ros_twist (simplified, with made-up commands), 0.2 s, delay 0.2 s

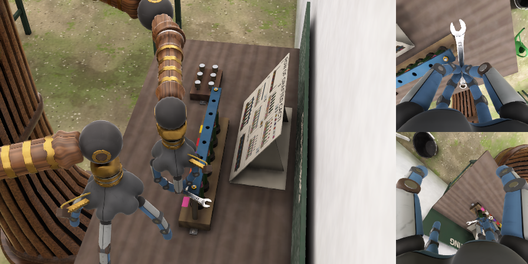R 557 -594 380, 0 0 -100, 0 100 0, 195, tips 0 -110 179, 109 0 179, 0 109 179, -109 0 179. L 630 -331 222, 1 0 -100, 31 -95 0, 5, tips 0 12 178, 14 -2 178, 2 -13 177, -13 3 177. Base. Camera 858 -1196 1328, -13 69 -71, 99 17 -2

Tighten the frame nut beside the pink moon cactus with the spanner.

right_twist: {linear: {x: 0.000, y: 0.000, z: 0.000}, angular: {x: 0.00, y: 0.00, z: 0.00}}
right_gripper: {position: 0.195}
right_thumb: {thumb_x: 0.000, thumb_y: 0.000, thumb_z: 0.000}
right_index: {index_x: 0.000, index_y: 0.000, index_z: 0.000}
right_middle: {middle_x: 0.000, middle_y: 0.000, middle_z: 0.000}
right_ring: {ring_x: 0.000, ring_y: 0.000, ring_z: 0.000}
left_twist: {linear: {x: -0.047, y: -0.034, z: -0.002}, angular: {x: -0.02, y: -0.03, z: 0.74}}
left_gripper: {position: 0.000}
left_thumb: {thumb_x: 0.000, thumb_y: 0.000, thumb_z: 0.000}
left_index: {index_x: 0.000, index_y: 0.000, index_z: 0.000}
left_middle: {middle_x: 0.000, middle_y: 0.000, middle_z: 0.000}
left_ring: {ring_x: 0.000, ring_y: 0.000, ring_z: 0.000}
cmd_vel: {linear: {x: 0.000, y: 0.000}, angular: {z: 0.00}}
